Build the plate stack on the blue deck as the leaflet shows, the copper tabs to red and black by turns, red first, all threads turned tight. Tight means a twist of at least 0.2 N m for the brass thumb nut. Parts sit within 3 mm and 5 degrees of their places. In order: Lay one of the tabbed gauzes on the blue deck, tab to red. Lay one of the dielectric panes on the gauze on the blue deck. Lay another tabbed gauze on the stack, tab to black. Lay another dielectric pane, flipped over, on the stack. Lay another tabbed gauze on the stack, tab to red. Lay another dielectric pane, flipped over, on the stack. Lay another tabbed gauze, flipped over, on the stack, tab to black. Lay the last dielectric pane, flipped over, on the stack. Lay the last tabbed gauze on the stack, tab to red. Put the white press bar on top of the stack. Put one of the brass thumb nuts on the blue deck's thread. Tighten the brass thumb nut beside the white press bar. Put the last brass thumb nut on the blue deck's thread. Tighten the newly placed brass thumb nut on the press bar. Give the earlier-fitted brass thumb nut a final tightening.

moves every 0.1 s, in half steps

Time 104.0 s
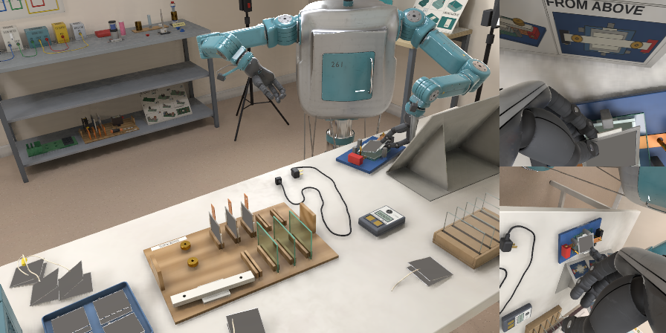C530 R515627579537543418573542554022t515529625i524565625m506566625e459607669 L611681594417552519449415510000t515460624i524448626m506448626e694638633

L498518500498500486500
L498514500497500490500
L498508500499500492500t501493498i499504499m500505498
L498504502499500494500t500498499i500501499m500502499
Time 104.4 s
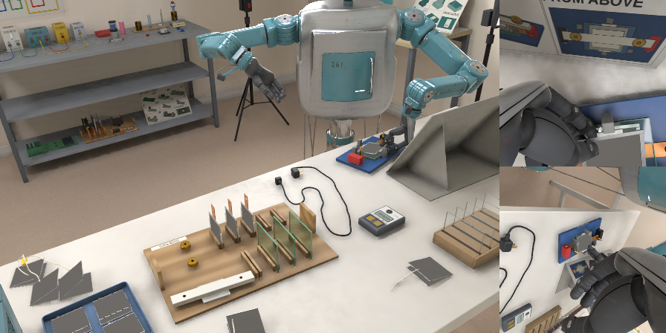C530 R515627579537543418573542554022t515529625i524565625m506566625e459607669 L611684594422559519442420511000t515460624i524448626m506447626e692639631

L496500501499500494500t500501500i500500499m500500499
L494498501498500490500t500501500i500499500m500499500
L492498501498500486500t500502500i500498500m500498500
L492496501496500486500t500502500i500497500m500498500
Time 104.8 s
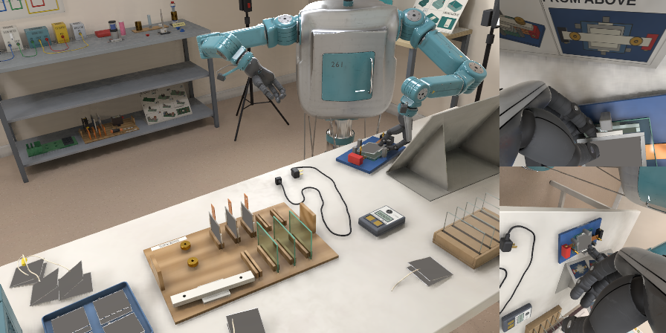C530 R515627579537543418573542554022t515529625i524565625m506566625e459607669 L610684594426565518437424512001t515462624i525446626m506445626e690638629

L494496501496500488500t500506500i500493500m499493499
L502498498499500492500t501507500i499492500m500492499
L511500492499500496500t501505500m500494499
L515502492t500501500
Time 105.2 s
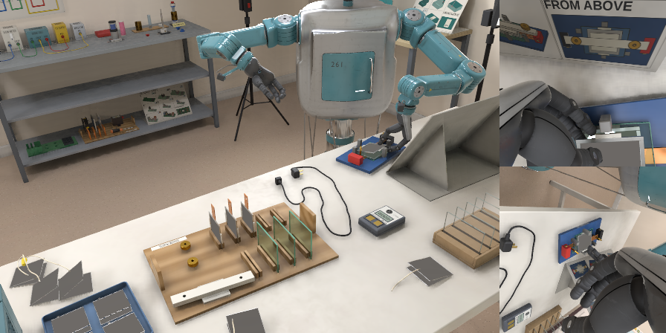C530 R514627579537543418573542554022t515529625i524565625m506566625e459607669 L611684593430569517432428514015t515469624i524438625m506440624e688637627

L517500491t500502500i500497500m501493501
L517492491501500504500t500503500i500497500m501493501
L515482492501500506500m500497501
L513470492502500510500
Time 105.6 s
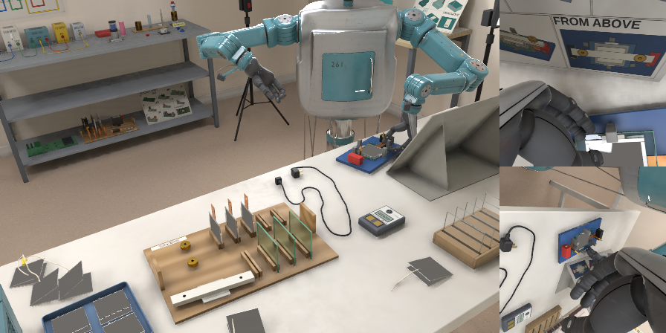C530 R515627579537543418573542554022t515529625i524565625m506566625e459607669 L614681592428567517434426513022t515471624i524435625m507433626e690636628

L513460492502500510500m500501500
L511450494503500510500
L508446497503500508500
L506454497
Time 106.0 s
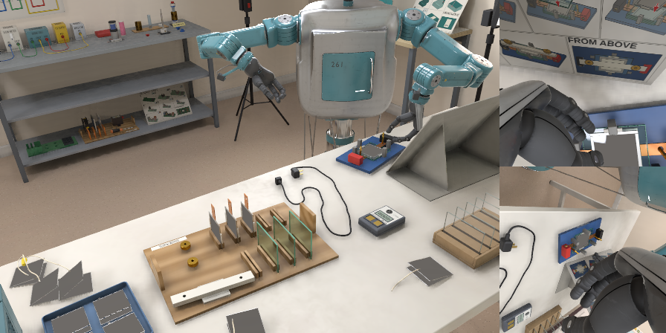C530 R515627579537543418573542554022t515529625i524565625m506566625e459607669 L616671591424562518439422512022t515472624i524435625m507434625e694633629

L504470497501500504500
L502484498
hold
hold
hold
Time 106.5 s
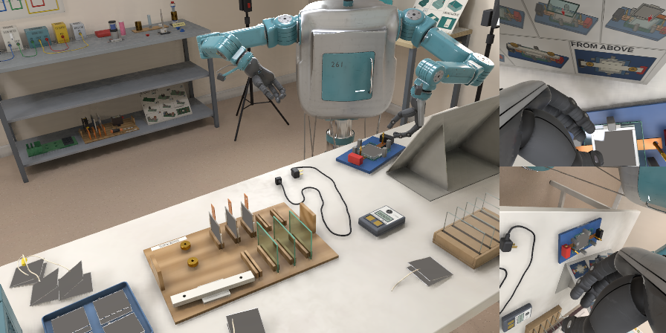C530 R515627579537543418573542554022t515529625i524565625m506566625e459607669 L616668590423561518440421512022t515472624i524435625m507434625e694631628

L500500500498504498500
L500498500496508499500
L498496498491516497500
L497494496490524498500
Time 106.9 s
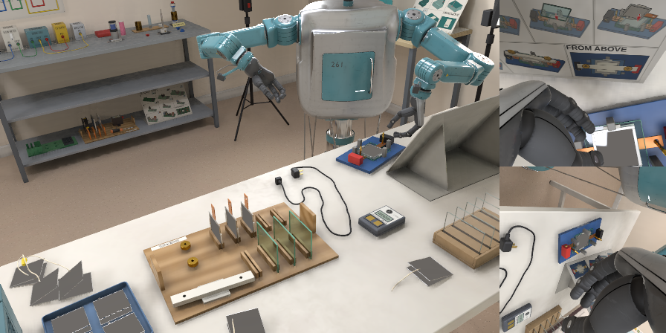C530 R515627579537543418573542554022t515529625i524565625m506566625e459607669 L616667590425563521440422518022t515472624i524435625m507434625e694631628

L495492497487530496500e496486488
L495490495485532496500
L495490495483532496500
L495490497483534495500
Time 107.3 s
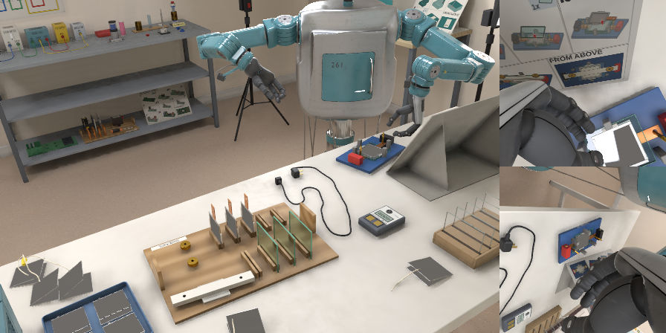C530 R515627579537543418573542554022t515529625i524565625m506566625e459608669 L616665589434568531446428543022t515472624i524435625m507434625e693628626

L495490497483534495500
L495490495483534496500
L493490497483534496500
L495490497483534495500
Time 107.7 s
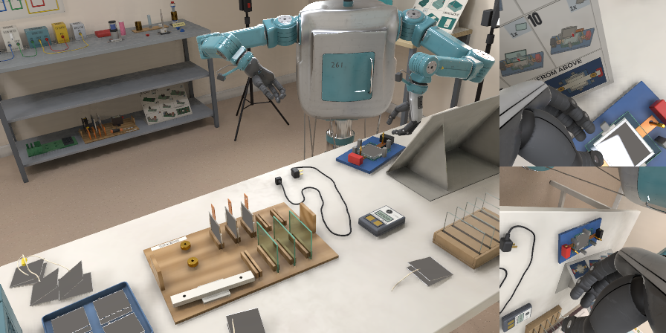C530 R515627579537543418573542554022t515529625i524565625m506566625e459607669 L615663589445575538457436564022t515472624i524435625m507434625e692627624

L495490497483534495500
L493490497483534496500
L493490497483534496500
L496490499483534496500
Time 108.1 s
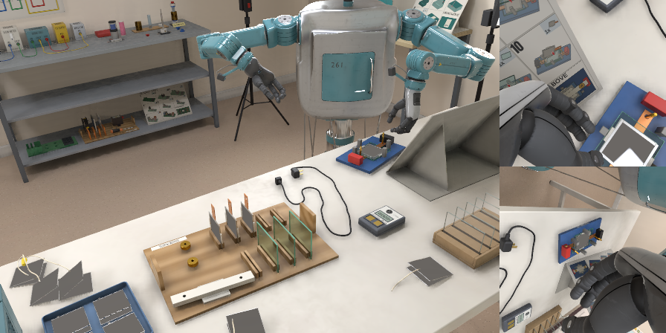C530 R515627579537543418573542554022t515529625i524565625m506566625e459607669 L614661588458581540474447580022t515472624i524435625m507434625e691625623

L496490499483534496500
L496490499483534495500
L493490497483534495500
L493490497483534496500
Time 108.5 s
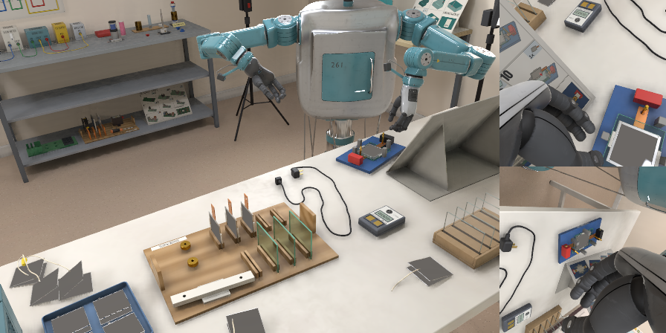C530 R515627579537543418573542554022t515529625i524565625m506566625e459607669 L614660588470587539492457590022t515472624i524435625m507434625e691623622

L494490499483534496500e506486499
L496490499483532496500
L496490499483532496500
L496490499483534495500
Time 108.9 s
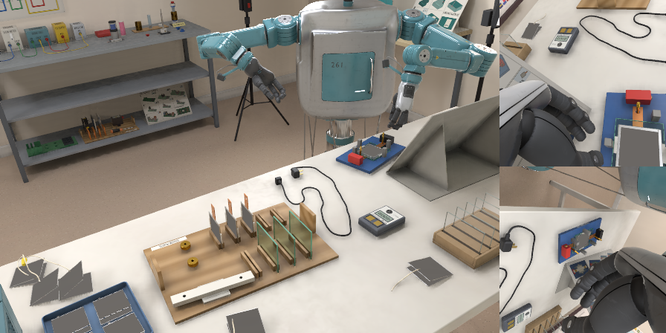C530 R515627579537543418573542554022t515529625i524565625m506566625e459607669 L613658587483593533517470594022t515472624i524435625m507434625e692621622

L496490501483534495500
L494492501485534496500
L496492499485534496500
L496492499483534496500
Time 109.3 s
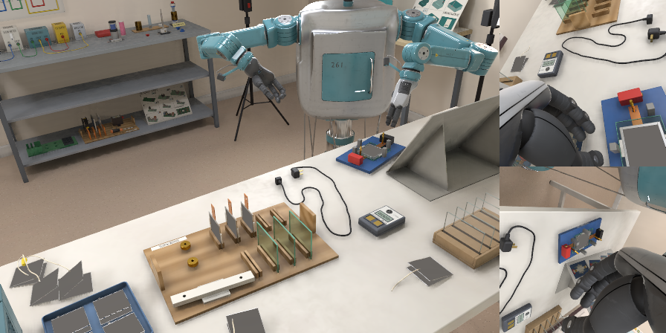C530 R515627579537543418573542554022t515529625i524565625m506566625e459607669 L612656587494597524540480590022t515472624i524435625m507434625e692620622

L496490501483534496500
L496490501483534495500
L496490501483534495500
L494492501483534496500
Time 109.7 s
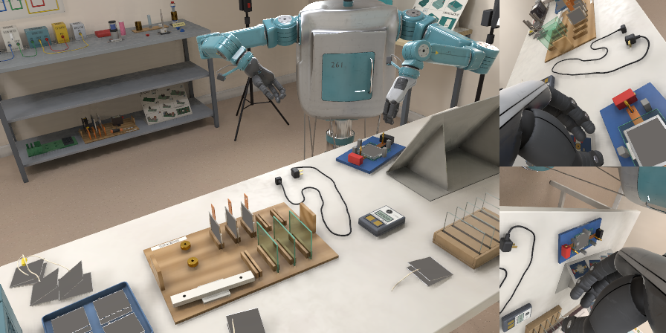C530 R515627579537543418573542554022t515529625i524565625m506566625e459607669 L612654587502599512561489579022t515472624i524435625m507434625e693619623

L496492501483534496500
L498492500483534496500
L498492500483534496500
L496492501483534495500
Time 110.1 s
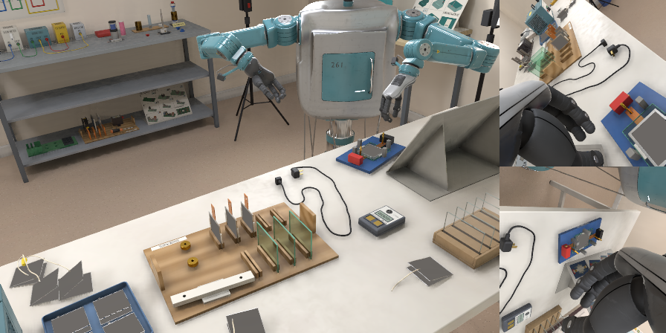C530 R515627579537543418573542554022t515529625i524565625m506566625e459607669 L611652586506600498579496562022t515472624i524435625m507434625e695618623

L496492501485534494500
L496492501485534496500
L498492500483532496500
L498492502483532496500e509490505
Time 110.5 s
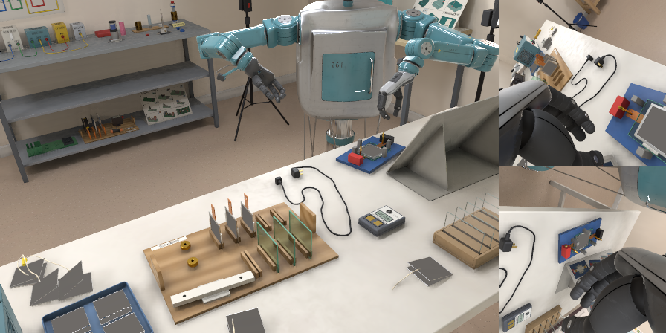C530 R515627579537543418573542554022t515529625i524565625m506566625e459607669 L611650586507599484591500540022t515472624i524435625m507434625e696618624

L498492502485530496500
L498494500487526496500
L498496500491518497500
L500498498496512499500
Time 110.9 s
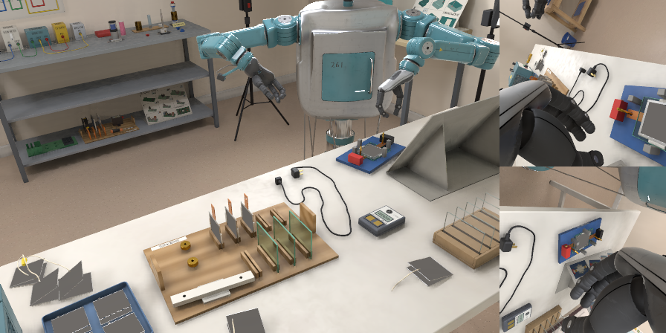C530 R515627579537543418573542554022t515529625i524565625m506566625e459607669 L610649586506597475597500524022t515472624i524435625m507434625e697616625

hold
hold
L500500500500500500500
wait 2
B502497500
B504492502
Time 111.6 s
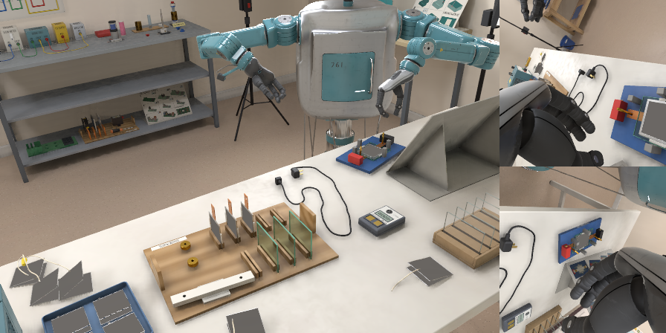C530 R514627579537543418573542554022t515529625i524565625m506566625e458607669 L610649585506597475597500523022t515472624i524435625m507434625e697616624

B507485503
L496500501 B510479504
B513473505
B516468507
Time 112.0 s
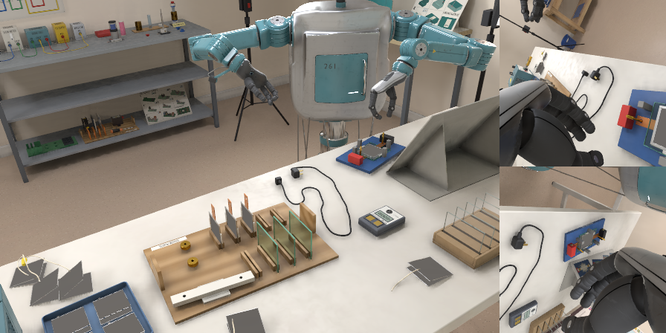C530 R507627574538543418572542555022t515529625i524565625m506566625e450607664 L602649582506597475597500524022t515472624i524435625m507434625e689616622

B518462508
B520458509
B522454509
B525450510
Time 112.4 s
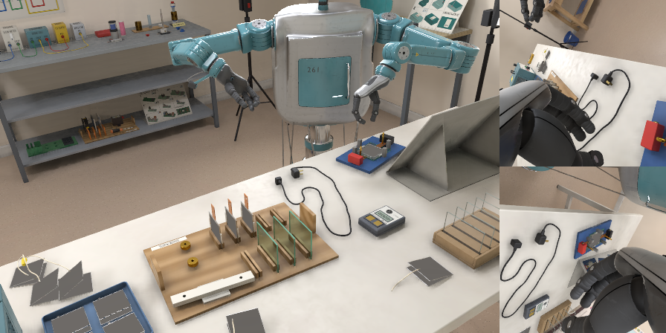C530 R491627564540543419571542557022t515529625i524565625m506566625e432607652 L586649574507597475596500526022t515472624i524435625m507434625e672616617

L500500498 B527446511
B528443512
B529441512
B529439513
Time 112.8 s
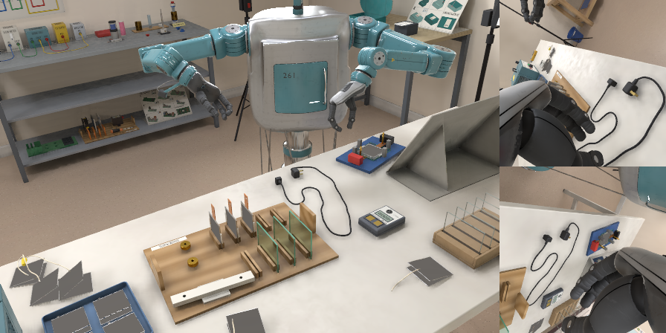C530 R470627549543543421569542560022t515529625i524565625m506566625e408607635 L565649563508597475595500530022t515472624i524435625m507434625e649616608

B530437513
B531437513
B531437513
B531438513
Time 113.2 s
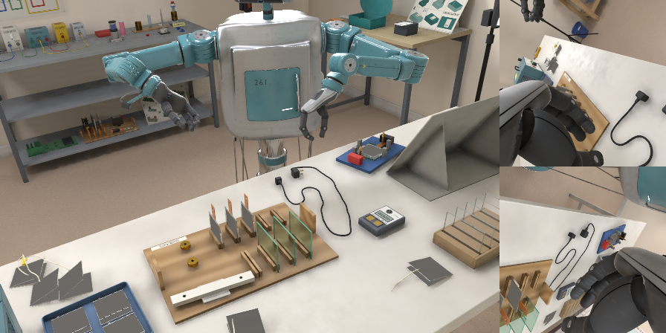C530 R447627532546543423566542563022t515529625i524565625m506566625e381607615 L541649550509597476594500534022t515472624i524435625m507434625e623616599

B530439513
B529440512
B528442512
B527445511
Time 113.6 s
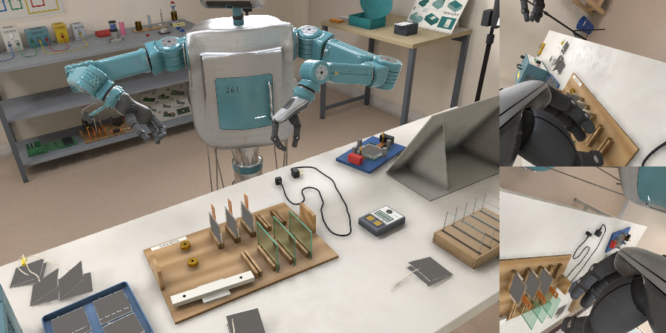C530 R428627517549543424564542565022t515529625i524565625m506566625e357607595 L522649538510597476593500537022t515472624i524435625m507434625e600616588

B525448511
B523452510
B521457509
B519462508
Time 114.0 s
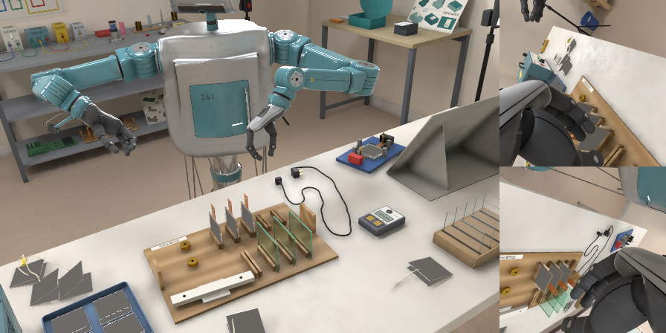C530 R409628500552543426561541567022t515529625i524565625m506566625e338607579 L502649524511597476592500540022t515472624i524435625m507434625e581616579

B516466507
B513471506
B511477504
B508484503
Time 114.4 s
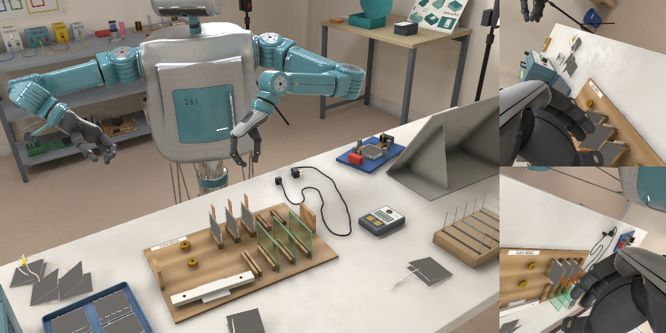C530 R399628491553543427560541568022t515529625i524565625m506566625e327607568 L492649517511597477591500542022t515472624i524435625m507434625e569616573

B505490502
B502495501
hold
hold
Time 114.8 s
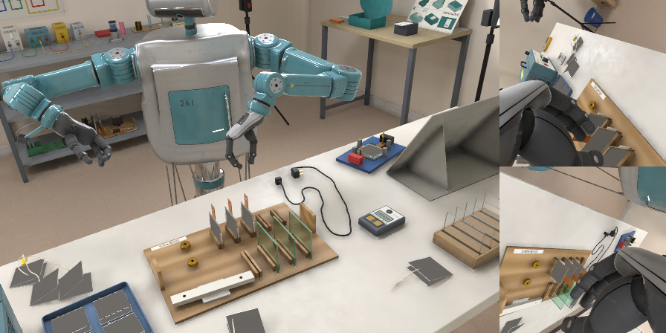C530 R398627489553543427560542568022t515529625i524565625m506566625e325607566 L490649516511597477591500542022t515472624i524435625m507434625e567616572

hold
hold
hold
hold
hold
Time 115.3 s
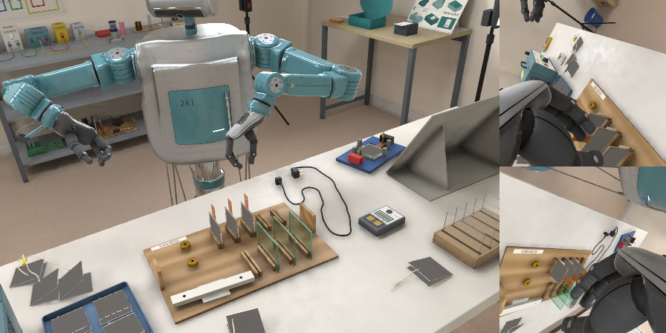C530 R398627490553543427560542568022t515529625i524565625m506566625e325607566 L490649516511597477591500542022t515472624i524435625m507434625e567616572

L507504493
L517508481
L533512465
L547518448
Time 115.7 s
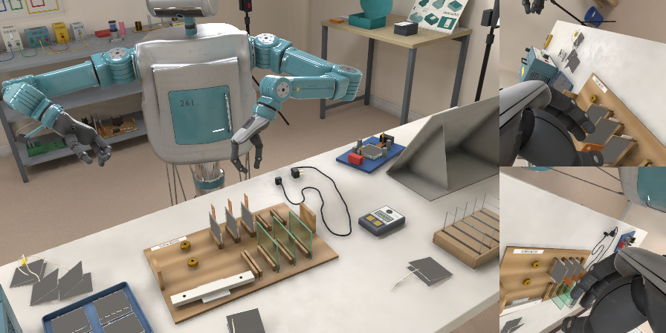C530 R398627490553543427560542568022t515529625i524565625m506566625e325607566 L495651510511597477591500542022t515472624i524435625m507434625e568617573

L557524437500498500500
L564528429
L569530425
L569528425
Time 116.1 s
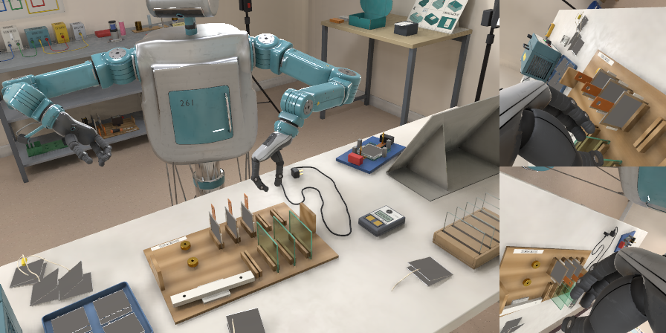C530 R398627490553543427560542568022t515529625i524565625m506566625e325607566 L509657495511597477590500543022t515472624i524435625m507434625e567619572

L561526434
L552522443498498498500
L536516460
L523510476
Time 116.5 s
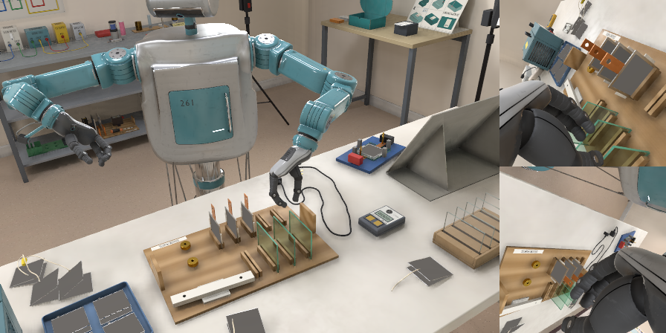C530 R398627489553543427560542568022t515529625i524565625m506566625e325607566 L518661484511597477590500543022t515472624i524435625m507434625e563620569

L510504488
hold
hold
hold
L502506500
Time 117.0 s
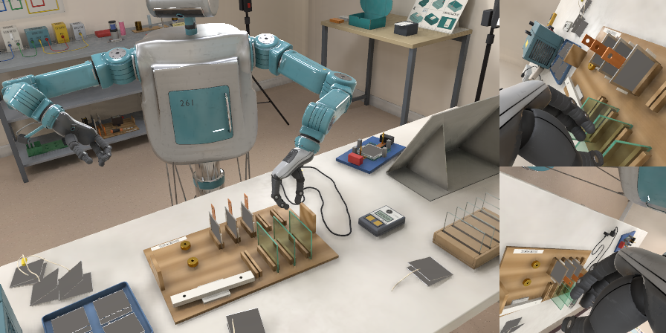C530 R398627489553543427560542568022t515529625i524565625m506566625e325607566 L519661483512597476590500544022t515472624i524435625m507434625e562620568

L502512498
L503522495
L503528493
L503528493
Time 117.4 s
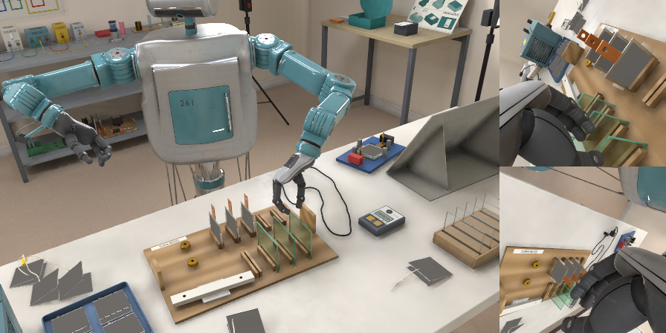C530 R398627489553543427560542568022t515529625i524565625m506566625e325607566 L520666482512597476590500544022t515472624i524435625m507434625e561622568

L503526493
L503524495
L503522495e498502498
L501516496
